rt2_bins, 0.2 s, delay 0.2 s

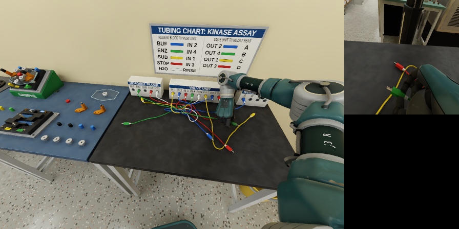R 461 -381 45, -25 -35 -90, -71 70 -7, 2, tips 19 35 106, 19 58 106, 6 45 62, -10 43 55, -22 42 51. Base. Head -12 46. Camera 133 -21 531, 68 -14 -72, -20 -98 0

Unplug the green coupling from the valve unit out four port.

0 125 125 128 128 128 128 254 128 128 128 128 128 128 128 128 128 128 128 128 128 128 128 128 128 128 128 128
